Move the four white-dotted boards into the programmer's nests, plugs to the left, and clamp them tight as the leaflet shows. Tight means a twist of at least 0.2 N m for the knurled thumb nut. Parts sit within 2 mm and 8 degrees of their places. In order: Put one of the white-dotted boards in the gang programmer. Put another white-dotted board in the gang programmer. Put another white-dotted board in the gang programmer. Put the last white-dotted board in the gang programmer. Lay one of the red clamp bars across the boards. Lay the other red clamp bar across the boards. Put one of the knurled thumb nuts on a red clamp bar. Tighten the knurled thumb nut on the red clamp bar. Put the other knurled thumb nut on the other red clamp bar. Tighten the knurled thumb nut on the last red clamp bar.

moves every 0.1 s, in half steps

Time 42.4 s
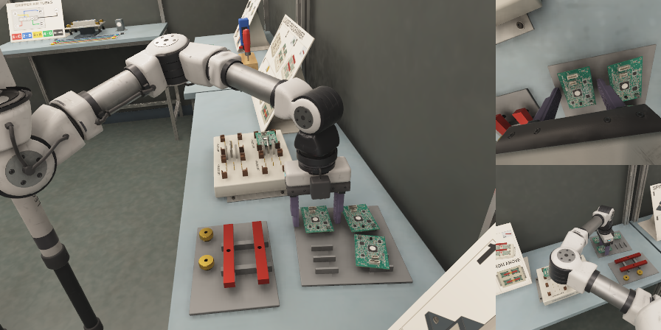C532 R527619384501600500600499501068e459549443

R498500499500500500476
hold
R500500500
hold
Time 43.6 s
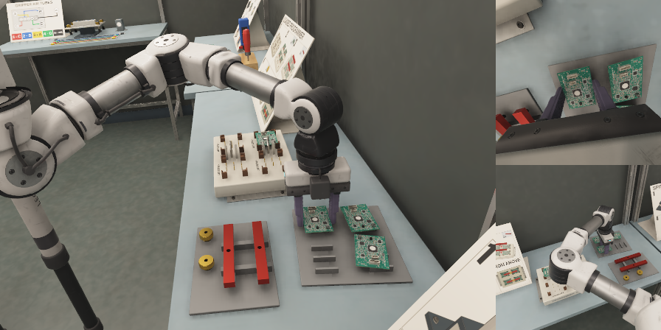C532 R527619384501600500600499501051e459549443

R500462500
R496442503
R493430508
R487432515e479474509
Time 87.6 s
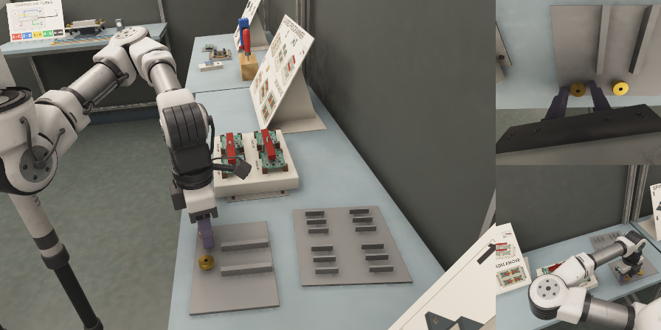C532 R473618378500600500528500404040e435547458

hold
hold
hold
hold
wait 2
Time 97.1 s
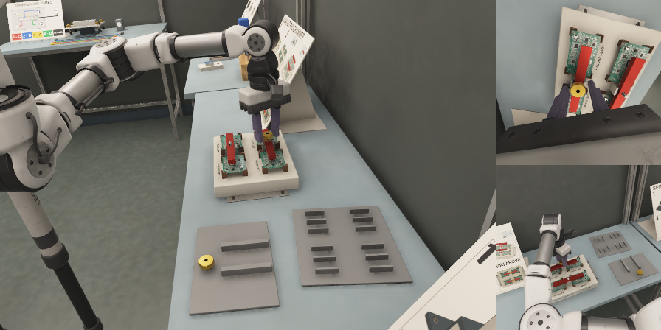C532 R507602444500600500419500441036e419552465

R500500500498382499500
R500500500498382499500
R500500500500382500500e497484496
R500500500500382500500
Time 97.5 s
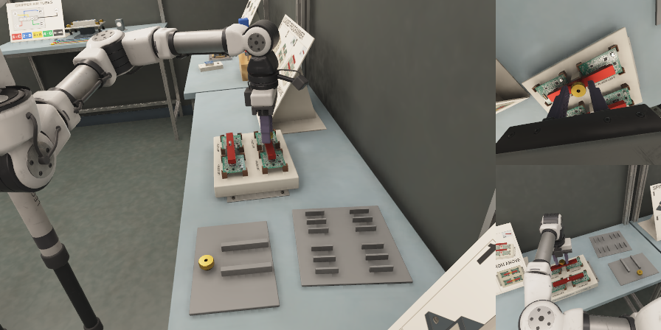C532 R507602444500600500495500400036e419548464

R500500500498382499500
R500498500500382500500
R500500500500382500500
R500500500500382500500
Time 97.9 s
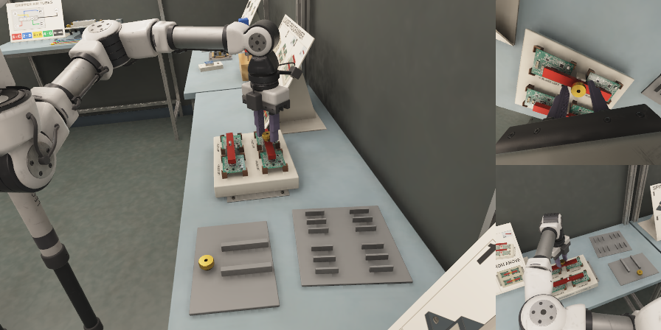C532 R507602444499600500575501434036e419542462

R500500500498384499500
R500500500499384497500e498496499
R500500500500382500500e499504502
R500500500500382500500e501496498
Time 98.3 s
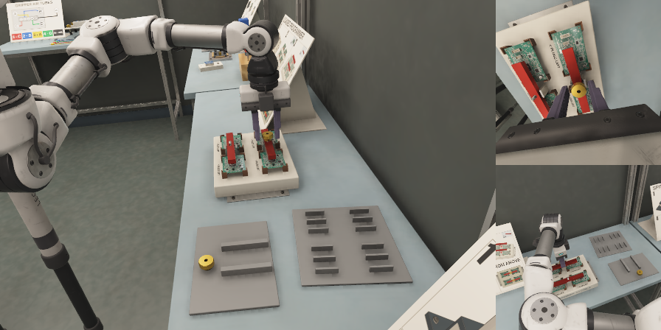C532 R507602444500600500599500517036e418540462

R501498498500384500500e501508503
R500500500498396499500
R502502501498416499479
R500500500500452500500
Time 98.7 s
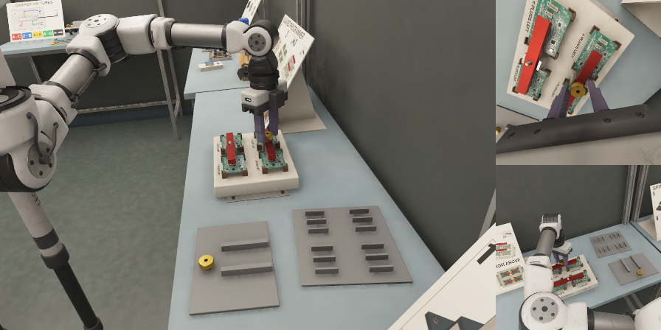C532 R507602444500600500564500577036e418539461

R498498499500484500500
R500500500
hold
hold
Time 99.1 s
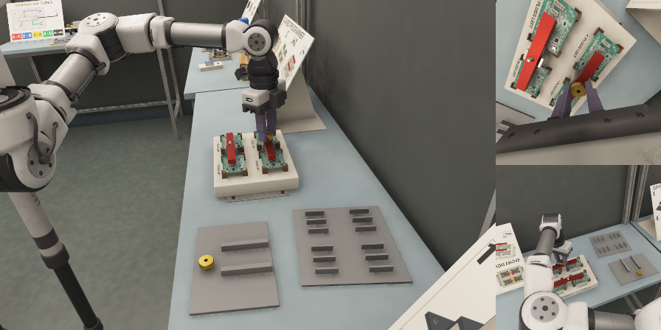C532 R507602444500600500562500578026e418539461

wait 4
R503502499
hold
hold
R503502499500536500500
R501502498500576500500
R501502498500600500500
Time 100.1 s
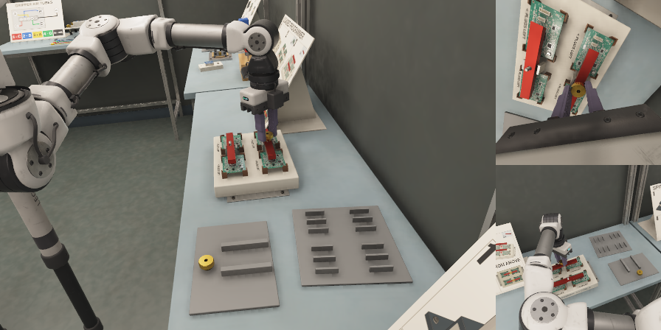C532 R507602444500600500581500559026e418540462

R501502498500614500500
R501502498500620500500e504534509
R501502498502620501500
R501502498502618501500
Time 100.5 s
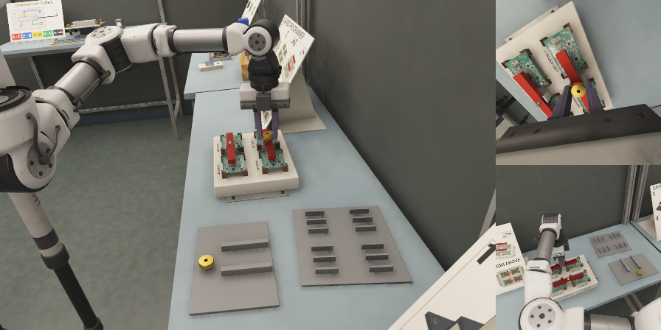C532 R507602444500600500597501476026e419546463

R501502498500618500500
R501502498500620500500
R501502498500620500500
R501502498500620500500
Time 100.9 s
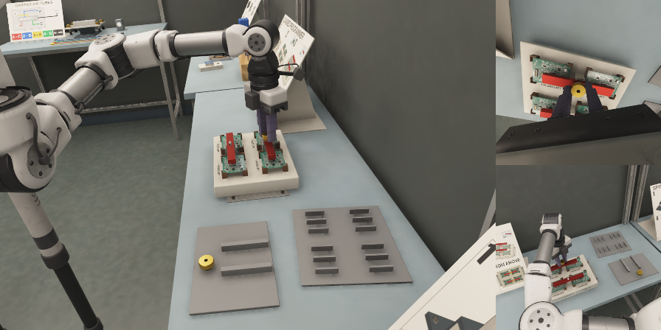C532 R507602444500600500542500409026e420551464

R501502498500620500500
R501502498502620501500e507528504
R500502500502620501500
R500502500500618500500
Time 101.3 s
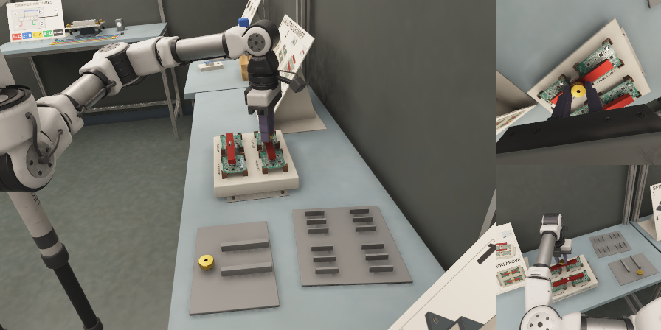C532 R507602444500600500455500411026e420556465

R500502500500618500500
R500502500502620501500
R500502500502618501500
R500502500502618501500e500500500
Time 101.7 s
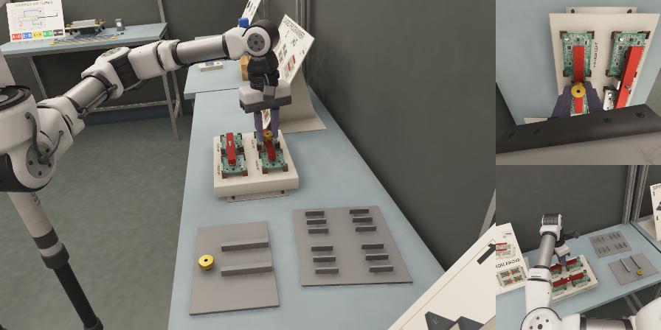C532 R507602444500600500402500479026e421558465

R500502500500618500500e498488499
R500502500500618500500
R500502500502618501500
R502502501502618501500
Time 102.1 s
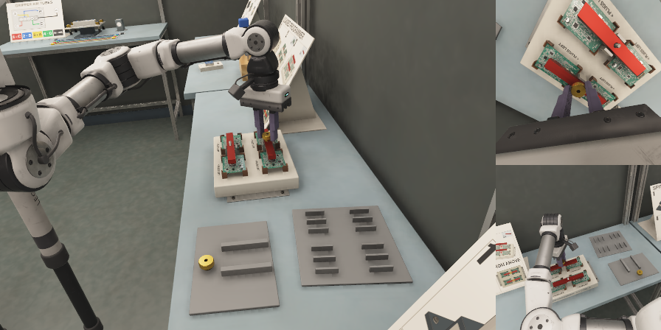C532 R507602444500600500422500563026e421558465

R503502499500616500500
R503502499500604500500
R503502499501584498510
R503502499501548498500
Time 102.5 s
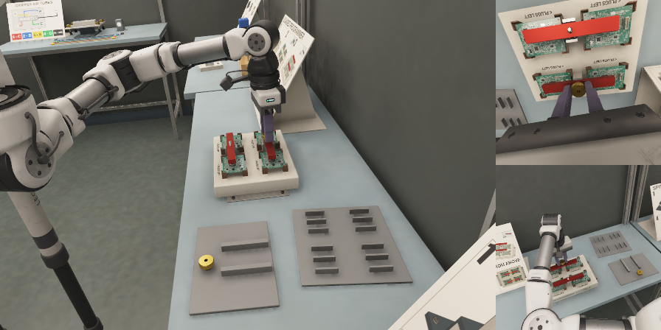C532 R507602444500600500488500599025e421560465

R501502498500518500500
hold
R500500500
hold
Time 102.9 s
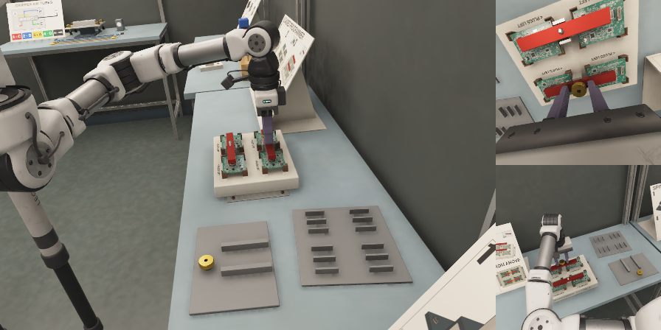C532 R507602443500600499497501600035e421560465

hold
hold
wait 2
R500500500500462500500
R500500500500422500500
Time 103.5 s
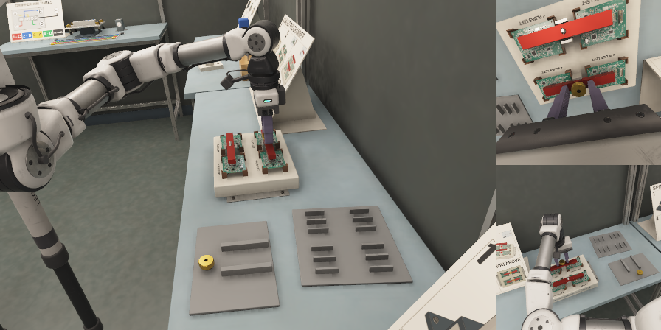C532 R507602444500600500485500599035e421560465

R500500500500400500500
R502500501500390500500
R502500501498384499500
R500500500498382499500
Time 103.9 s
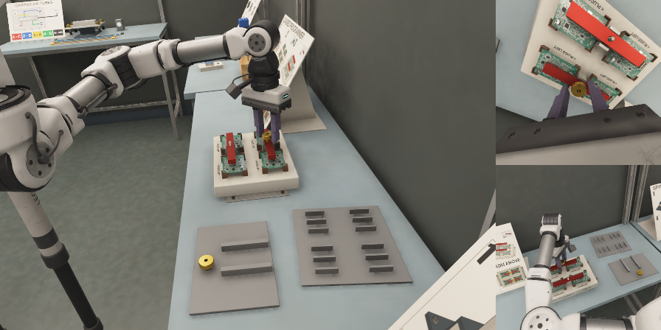C532 R507602444500600500418500557035e421557465

R498500499500382500500
R500500500500382500500
R500500500498382499500
R500500500498382499500
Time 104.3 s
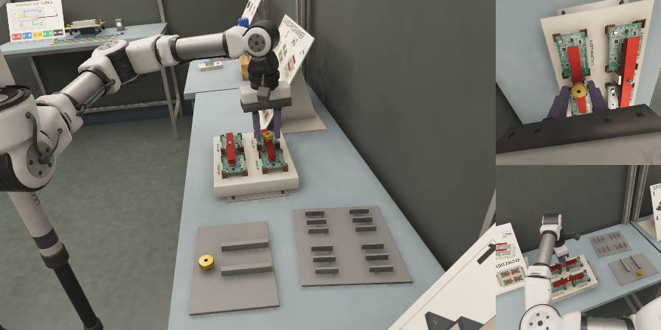C532 R507602444500600500404500472035e420553465

R500500500500382500500
R500500500500382500500
R500500500498382499500
R500500500498382499500
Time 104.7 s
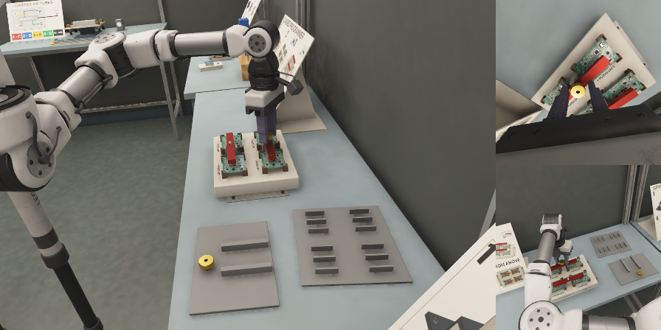C532 R507602444500600500462500407035e419549464

R500500500500382500500
R500500500500382500500
R500500500501382498500
R500500500500382500500
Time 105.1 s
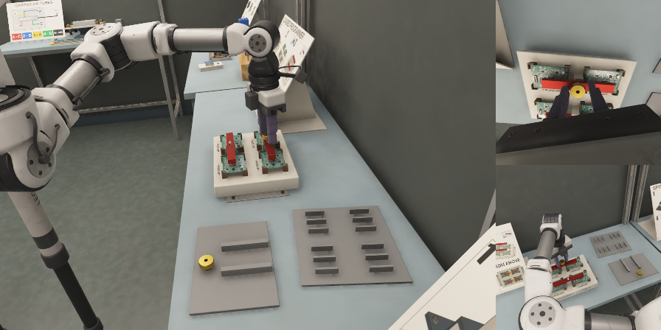C532 R507602444500600501549501413035e419543463

R500498500498382499500
R500500500498382499500
R500500500498382499500e500502500
R500500500500382500500e501510503
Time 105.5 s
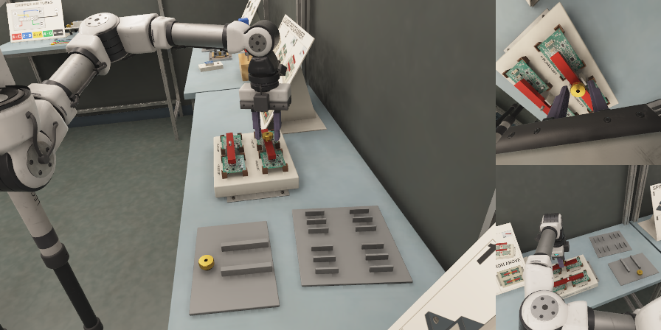C532 R507602444500600500599500484035e419540461

R500502500500382500500
R500500500500386500500e502504501
R500500500498398499500
R500500500498416499480
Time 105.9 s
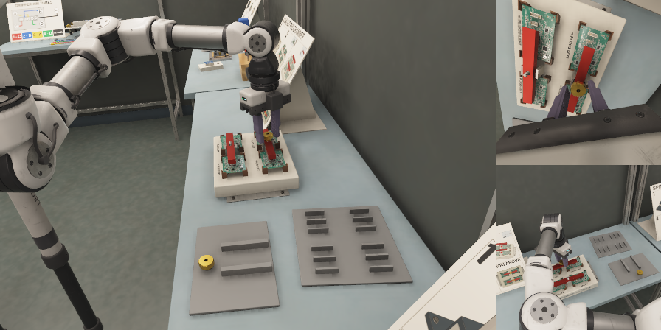C532 R507602444500600500578500563035e419540461

R500498500500450500500
hold
hold
hold
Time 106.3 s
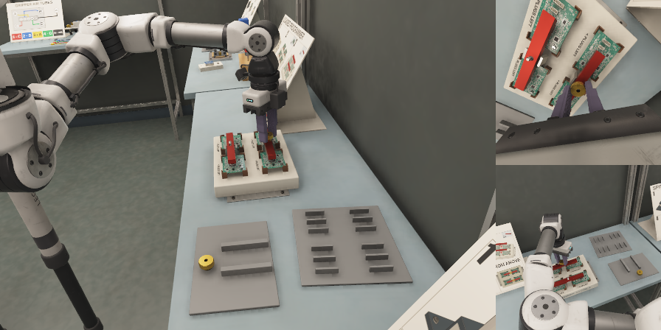C532 R507602444500600500562500578026e419538461

hold
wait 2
R500500500500538500500e502516505
R500500500500576500500
R500500500500600500500
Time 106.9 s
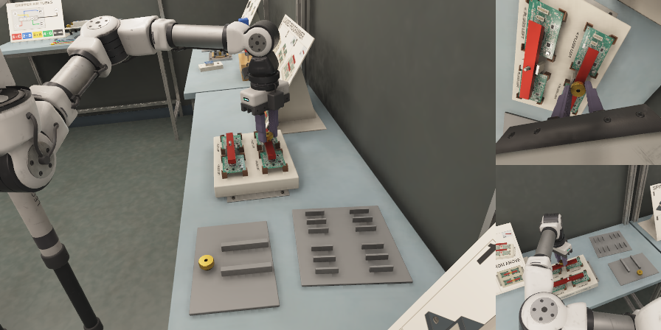C532 R507602444500600500581500558026e419541462

R500500500502612501500
R500500500502616501500
R502500501500618500500
R502500501500618500500
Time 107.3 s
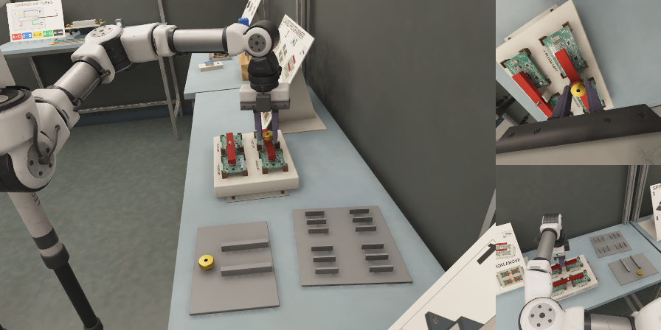C532 R507602444500600500597500475026e419546463

R502500501500618500500e503528506
R502500501503618499500
R502500501503618499500
R502500501500618500500
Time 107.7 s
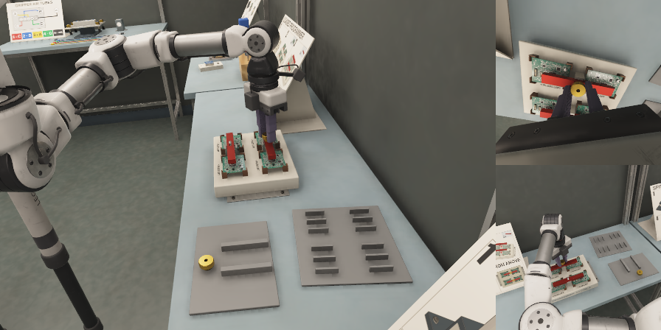C532 R506602444500600500541501409026e419551464

R503500499500618500500
R503500499500618500500
R503500499500618500500
R503500499500618500500
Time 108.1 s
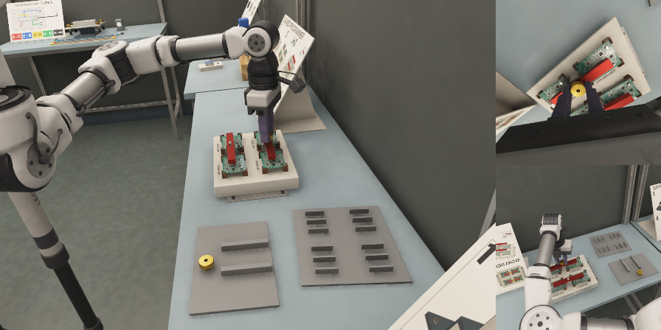C532 R506602444500600500455500411026e420555465

R503500499501618498500
R504500497501618498500e503522502
R502500497500618500500
R502500497500618500500
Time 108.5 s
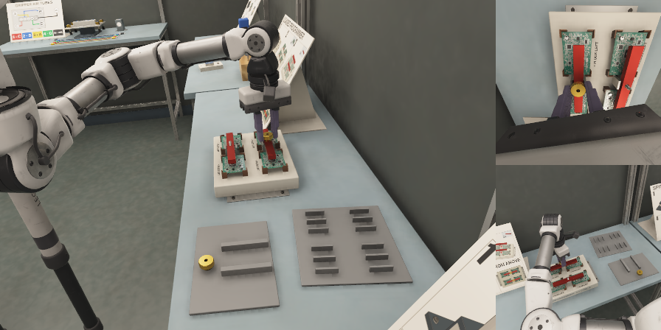C532 R507602444500600500402500479026e421559465

R502500497500620500500e498486499
R502500497500620500500
R499500497502618501500
R499500497502618501500
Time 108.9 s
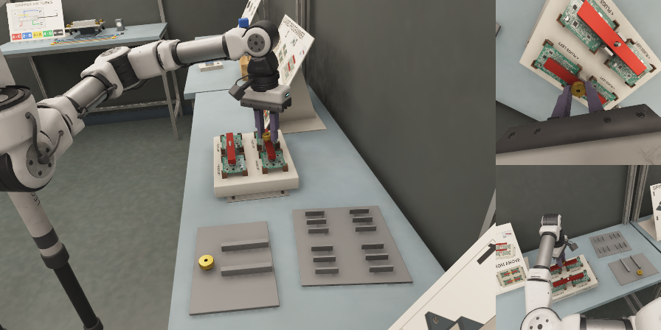C532 R507602444501600500423500563026e420558465

R499500497500616500500
R499500497500604500500
R499500497502584501510
R499500497502548501500
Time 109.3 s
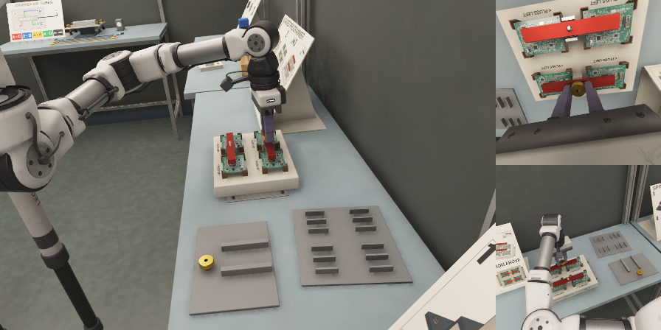C532 R507602444501600500488500599026e421560465

R498500499499516502500
hold
R500500500500500500500
hold
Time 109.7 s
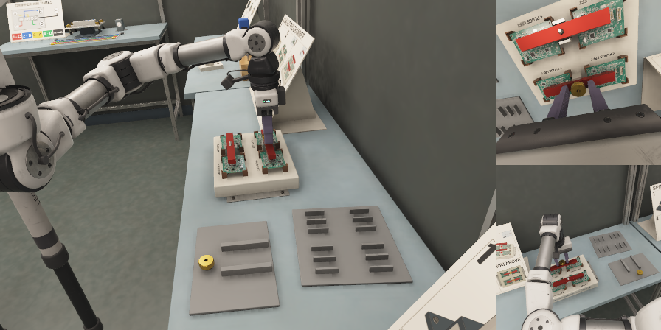C532 R507602444500600499496501600036e421560465

hold
hold
R498500499500462500500
R500500500500424500500
R500500500500400500500
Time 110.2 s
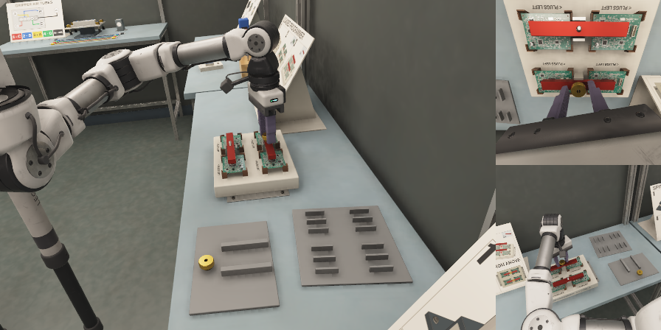C532 R507602444500600500459500591036e421559465

R500500500500388500500
R500500500498384499500
R500500500498382499500
R500500500500382500500
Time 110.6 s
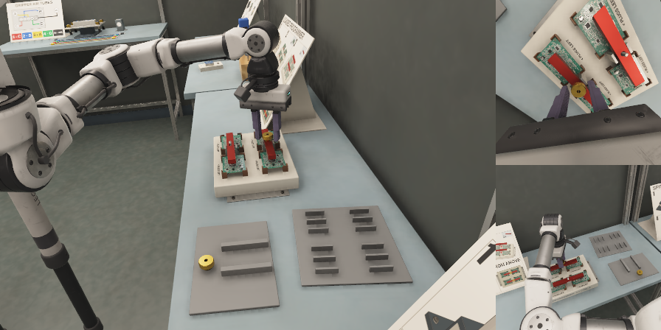C532 R507602444500600500404500526036e420556465

R500500500500382500500
R500500500498382499500
R500500500498382499500
R500500500498382499500
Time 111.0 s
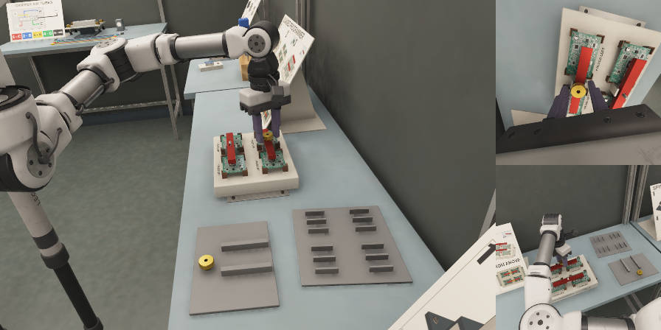C532 R507602444500600500419500441036e420553465

R500500500500382500500
R500500500500382500500
R500500500498382499500
R500500500498382499500
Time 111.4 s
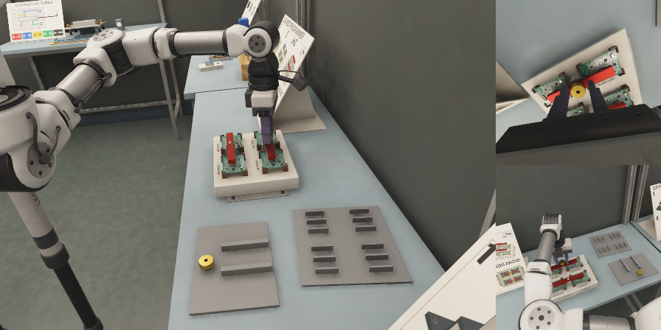C532 R507602444500600500495500400036e419548464

R500500500500382500500
R502498501500382500500
R500500500500384500500
R500500500500384500500
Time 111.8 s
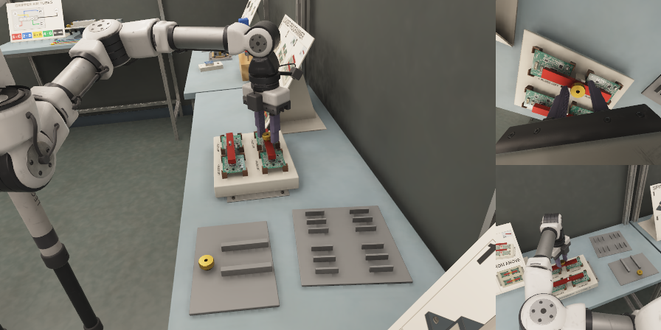C532 R507602444499600500575501433036e419542462

R500500500498382499500e498478492
R500500500499382497500e497502501
R500500500500382500500e499504502
R500500500500382500500e501494498
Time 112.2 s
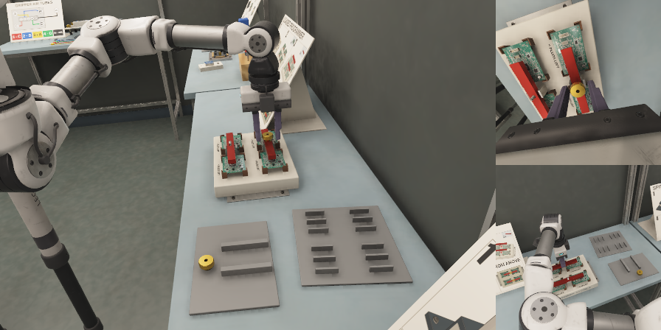C532 R507602444500600500599500517036e419540461

R500500500500384500500e499504502
R498500499498396499500
R500500500498416499480
R500500500500452500500
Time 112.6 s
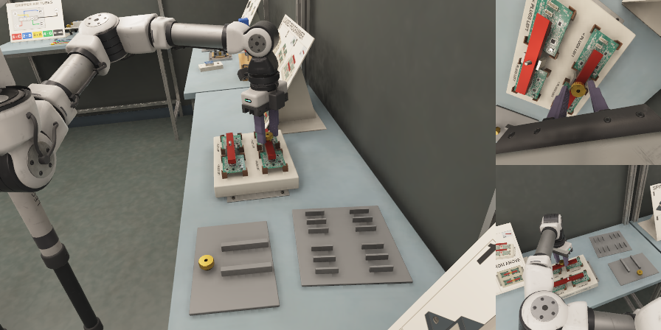C532 R507602444500600500564500577036e418539461

R500500500500484500500
hold
hold
hold
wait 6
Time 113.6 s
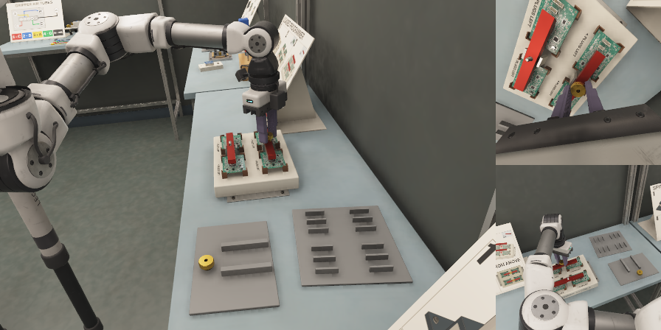C532 R507602444500600500562500578026e418538461

R499498502500538500500e502516505
R499498502500576500500
R499498502502598501500
R499498502502612501500
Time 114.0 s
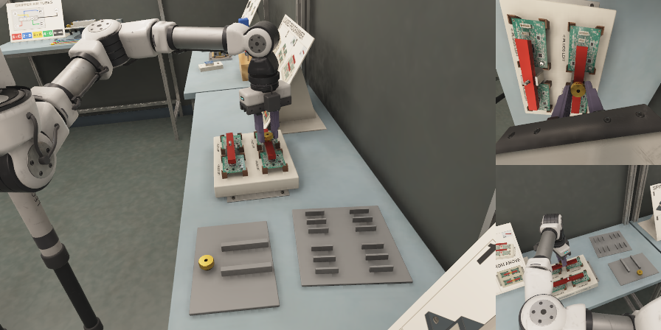C532 R507602444500600500595500530026e419542462

R499498502502618501500
R499498502502618501500
R499498502500618500500
R501498503500618500500e503528506
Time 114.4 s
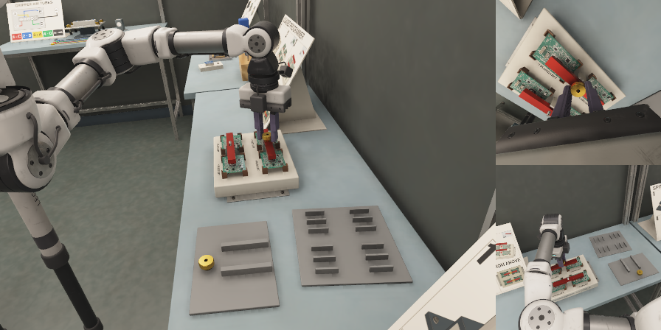C532 R507602444500600500583500445026e419547464

R501498503502618501500
R502498501503616499500
R502498501501618498500
R502498501500618500500
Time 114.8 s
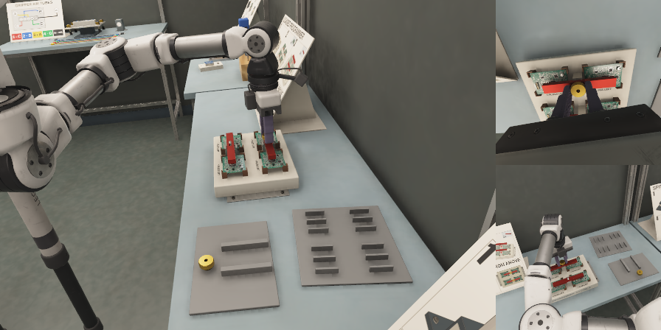C532 R507602444500600500509500400026e419552465

R502498501500618500500
R502498501500618500500
R502498501500618500500
R501498498501618498500
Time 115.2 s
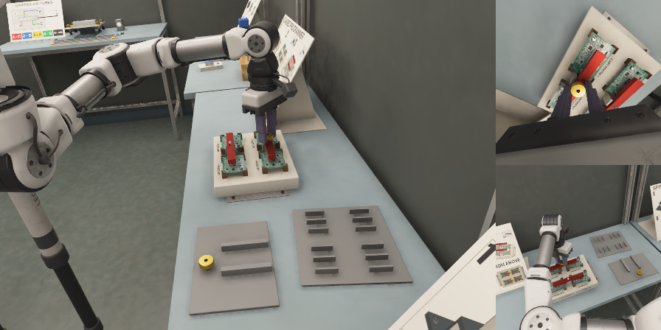C532 R507602444500600500428500430026e420556465

R501498498501618498500e503520502
R501498498502618501500
R501498498502618501500
R501498498500618500500e498488499
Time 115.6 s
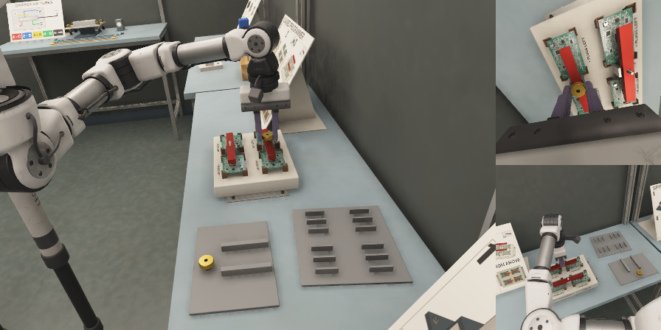C532 R507602444500600500401500512026e421559465

R499498497500618500500
R498498499500618500500
R498498499500620500500
R498498499502616501500
